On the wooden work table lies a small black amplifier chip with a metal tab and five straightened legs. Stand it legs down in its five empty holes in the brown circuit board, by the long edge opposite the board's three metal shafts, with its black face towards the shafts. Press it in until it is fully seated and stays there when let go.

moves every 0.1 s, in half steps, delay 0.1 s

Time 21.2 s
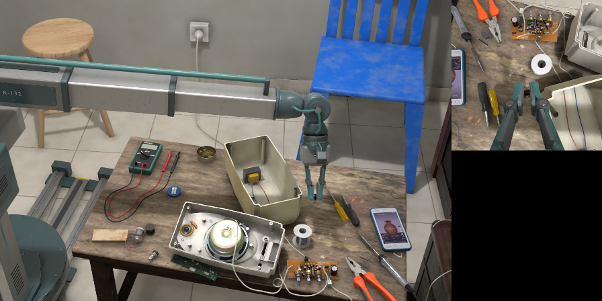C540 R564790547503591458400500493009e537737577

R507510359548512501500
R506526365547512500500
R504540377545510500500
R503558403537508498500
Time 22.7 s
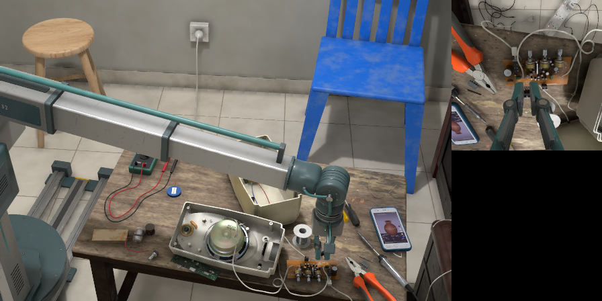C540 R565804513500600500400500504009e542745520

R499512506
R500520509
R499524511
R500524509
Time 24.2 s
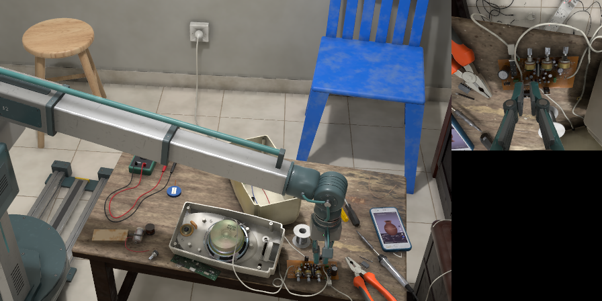C540 R565810515500600500400500504009e541750522

R500504500
R500504500
R500506500
hold
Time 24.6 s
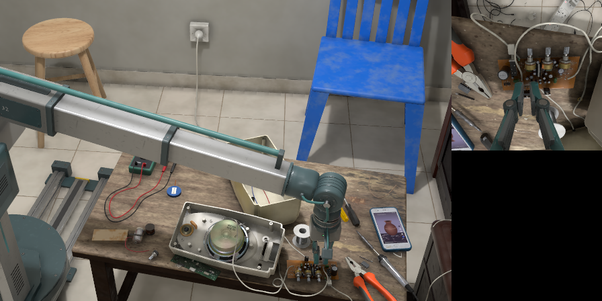C540 R565811515501600501400501504009e541751521

R500506500
hold
R500506500
hold
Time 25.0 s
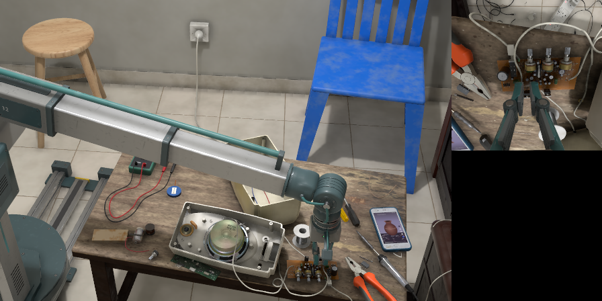C540 R565812515501600501400501504009e541752521

R500506500
R500506500
R500508500
R500510500
R500512500
R500502500
hold
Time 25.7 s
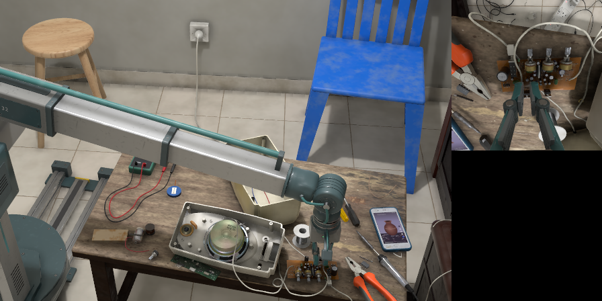C540 R565812515501600501400501504009e541752521

hold
hold
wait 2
R500502500500500500510
R500502500500500500506
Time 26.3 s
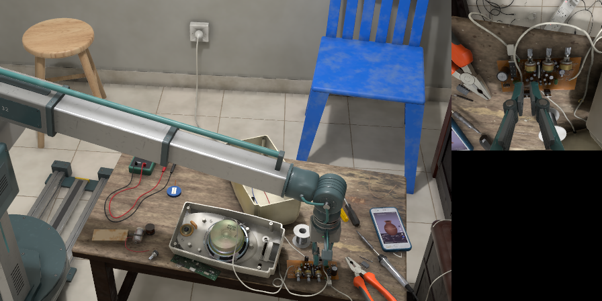C540 R565812515501600501400501504009e541752521

hold
hold
R500496500
R500492500
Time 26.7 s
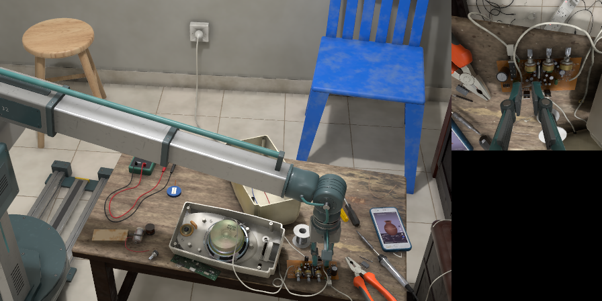C540 R565812515501600501400501504015e541752521

R500478500
R500460500
R500438500500500500530
R500416500
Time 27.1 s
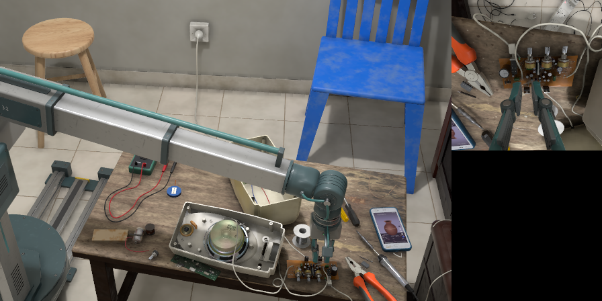C540 R565808515501600501400501504015e541749521

R500402500
R500398500499498502500
R500410500
R500430500
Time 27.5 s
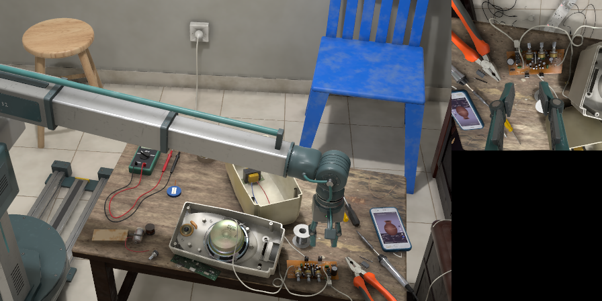C540 R565792515501600500400501504045e541736522

R500454500
R500476500
hold
hold
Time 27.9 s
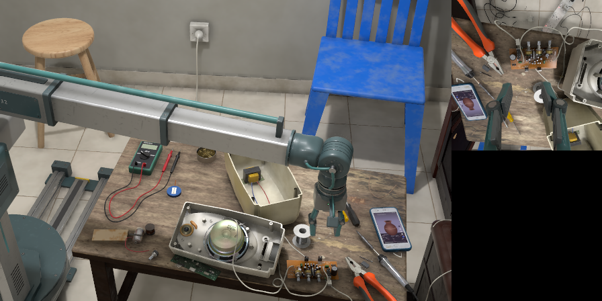C540 R565785515500600500400500503045e541728522

hold
hold
hold
hold
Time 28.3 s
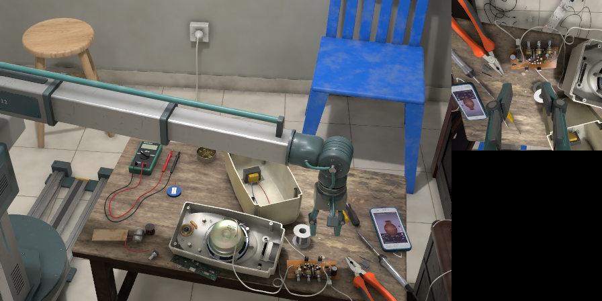C540 R565785515500600500400500503045e541727522

hold
hold
hold
hold
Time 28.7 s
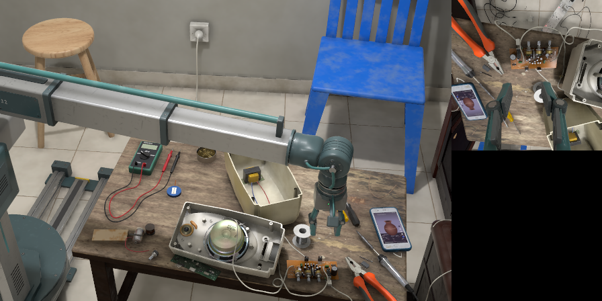C540 R565785515500600500400500503045e541727522

done
